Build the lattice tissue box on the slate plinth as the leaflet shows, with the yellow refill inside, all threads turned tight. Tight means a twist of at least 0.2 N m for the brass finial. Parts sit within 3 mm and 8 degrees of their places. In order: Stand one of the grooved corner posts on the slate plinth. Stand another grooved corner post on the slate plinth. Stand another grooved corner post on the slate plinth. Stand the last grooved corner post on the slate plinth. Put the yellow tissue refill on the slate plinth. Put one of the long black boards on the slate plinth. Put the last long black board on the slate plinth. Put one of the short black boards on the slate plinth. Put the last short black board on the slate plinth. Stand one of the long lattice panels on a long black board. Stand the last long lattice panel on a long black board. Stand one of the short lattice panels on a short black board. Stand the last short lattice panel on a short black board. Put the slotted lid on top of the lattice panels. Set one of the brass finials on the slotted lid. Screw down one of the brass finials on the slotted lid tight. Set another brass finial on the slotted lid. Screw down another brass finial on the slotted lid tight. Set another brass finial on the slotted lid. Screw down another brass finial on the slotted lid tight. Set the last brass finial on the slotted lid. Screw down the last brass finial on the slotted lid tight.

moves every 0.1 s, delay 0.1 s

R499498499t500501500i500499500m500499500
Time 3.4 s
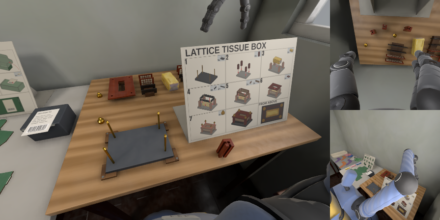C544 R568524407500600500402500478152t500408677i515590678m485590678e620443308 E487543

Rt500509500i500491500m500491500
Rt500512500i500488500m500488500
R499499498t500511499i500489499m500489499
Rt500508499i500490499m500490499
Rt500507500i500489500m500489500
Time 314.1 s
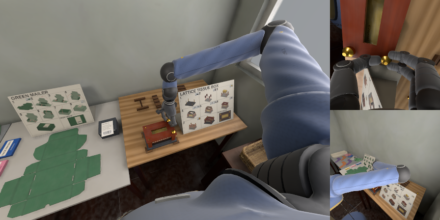C548 R510664373500600500447500585015t500479659i515517660m485516660e610541383 E481548

R500497500500458500500t500497499i500502499e501494499
R500499499500455500500i500502499
R499497500500453500500t500499500
R499498500500453500500e500495499
R499499500500453500500
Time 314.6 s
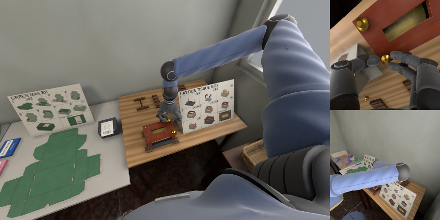C548 R510664374500600501402500519022t500476658i515521660m485520659e609538382 E481548

R499499500500453500500m500501500
R499498499500453500500e500495499
R498498499500453500500
R498499499501453499500i500501500m500501500e497495501
R498499500501453500500m500502501
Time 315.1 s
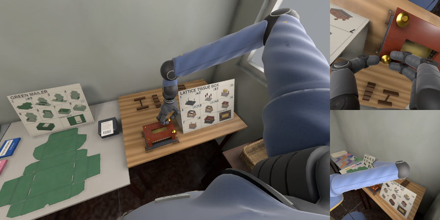C548 R510663374500600500425500434023t500476658i515521660m485520659e608534383 E481548

R498498499500455500500t500500501e504503499
R499499498500457500500
R498499499500455500500
R498498499500454500500e499496500
R498498498500453500500
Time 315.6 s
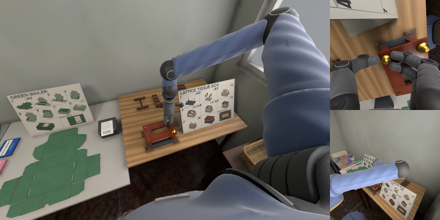C548 R509663374500600500503500400024t500475659i515522660m485522660e607534383 E481548

R498499497501453500500
R499499497501453500500e497495500
R499498498500453499500
R499498498500453500500
R500500498500453500500e501496499
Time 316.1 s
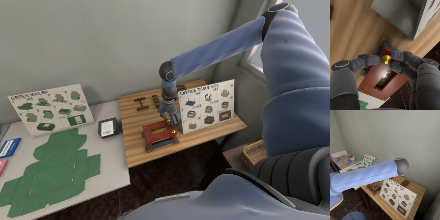C548 R509664374500600501581500441024t500475659i515522660m485522660e604531383 E481548

R500499498500453500500
R499498497500453500500
R500499497500453500500e499495499
R501499498500453500500
R500498498500453500500
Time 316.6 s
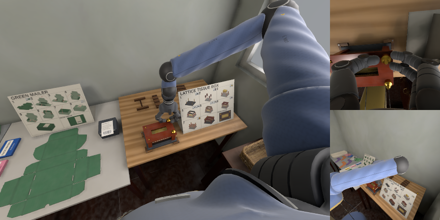C548 R509664373500600500596500528024t500475659i515522660m485522660e603528383 E481548

R500498498500453500500e500493498
R501498498500453500500
R500498498500453500500
R500498498500456500500e500494499
R500499499500473500500
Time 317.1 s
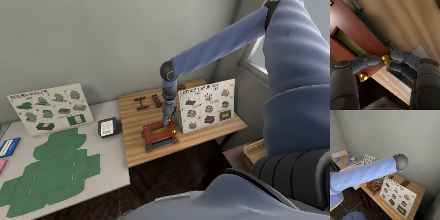C548 R509663373500600500537500593024t500475659i515522660m485522660e602523383 E481548

R500499499
hold
hold
Rt500505500i500496500m500496500
R499500498t500506500i500495500m500495500
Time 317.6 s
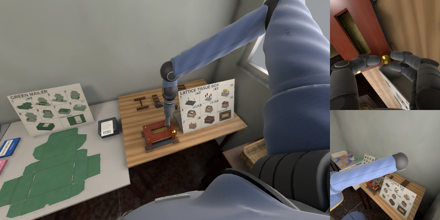C548 R510663373500600500514500599024t500475659i515522660m485522660e602522382 E481548

hold
R499500499t500500499i500500501m500495500
Rt500498500i500501500m500499500
R500499499500503500500t500501499i500498499
R499499498500519500500t500504498i500496498m500498499
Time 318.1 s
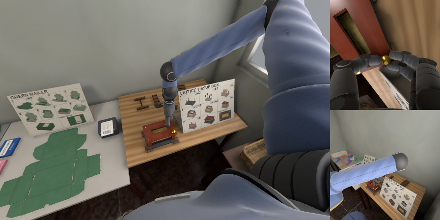C548 R510663373500600500514500599017t500479659i515520660m485517660e602522383 E481548

R498499498500537500500t500503499i500497499m500499499
R498499499500545499500t500502499e503508501
R499499499500546499500t500502499m500498499
R498499499501546500500t500503499i500497499e504507500
R498499500501546500500t500504498m500497498
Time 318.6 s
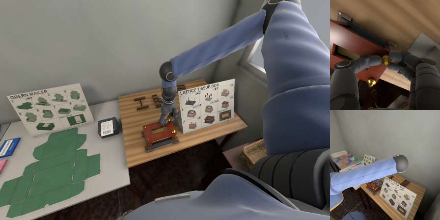C548 R509664373500600500577500564015t500480658i515518660m485517660e602525383 E481548

R499499500500547500500i500496498e505507500
R499499500500548500500t500505498m500496498
R499498500500548500500
R499498500500548500500t500506498i500495499m500495499e506507499
R500499500500548500500i500495498
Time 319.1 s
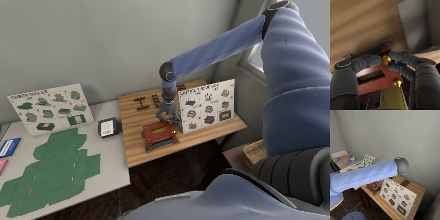C548 R509664373500600500598500478014t500481658i515518660m485516659e604530383 E481548

R500498500500548500500
R500499500500548500500i500495498e505506499
R500499500500547499500
R500499500500547499500
R501499499501548500500e505508499
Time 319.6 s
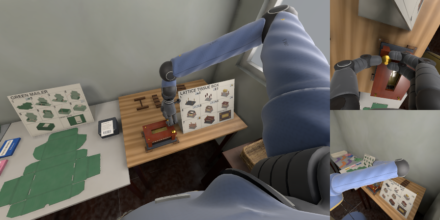C548 R509664374500600500542500409013t500481658i515518660m485516660e605532383 E481548

R501499499501548500500
R501499499500547500500
R501499499500546500500e507507498
R501499499500546500500
R501499498500546500500e506506498
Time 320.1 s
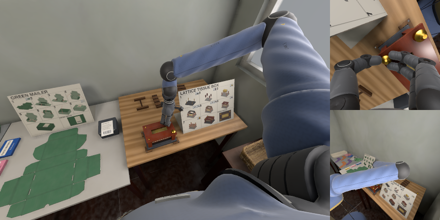C548 R510664374500600501454500411013t500481658i515518660m485516660e608536383 E481548

R501499498500545500500
R500499498500545500500e505507499
R500499498500546500500
R500499498500546500500e504506499
R500499497500546500500
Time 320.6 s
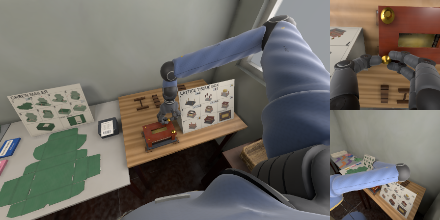C548 R510664374500600500402500480013t500481658i515518660m485516660e609539383 E481548

R500499497500546500500e503505499
R499499498500545500500
R499499498500545500500
R499499498500546500500e506508498
R499499498501546500500
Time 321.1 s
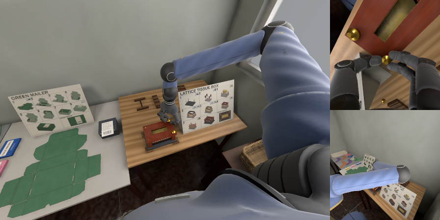C548 R510665373500600500422500563013t500481658i515518660m485516660e610543383 E481548

R499498498501543500500e502503499
R499499498500526500500
hold
Rt500504499
Rt500503499i500496498m500497498
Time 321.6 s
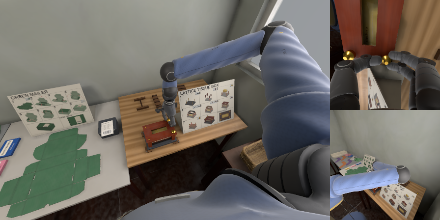C548 R510664373500600500462500592013t500481658i515518660m485516660e610543383 E481548

R499498499500500500500t500502499i500497498m500498498
Rt500501500i500499500m500499500
Rt500499500i500501500m500501500
Rt500498500i500502500m500502500
Rt500497500i500503500m500503500
Rt500497500i500504500m500504500
hold
Rm500503500
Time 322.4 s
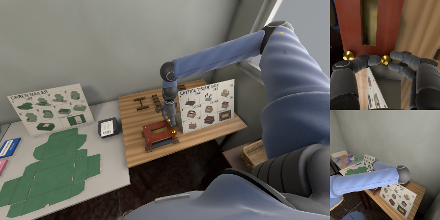C548 R510664373500600500462500592021t500477659i515522660m485520660e610543383 E481548

Rm500502500
hold
R500498499500497500500i500499500
R500498499500480500500
R500498499500463500500
R500498500500456500500e502495499
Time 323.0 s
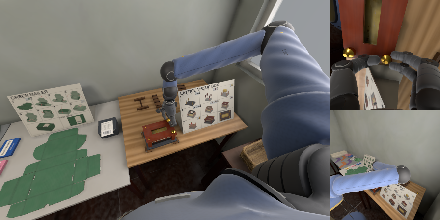C548 R510664373500600500450500586024t500476659i515523660m485522660e610543382 E481548

R500497500500454500500
R499497500500454500500
R499498500500454500500e502497499
R499499500500454500500
R499499499500455500500e499494500
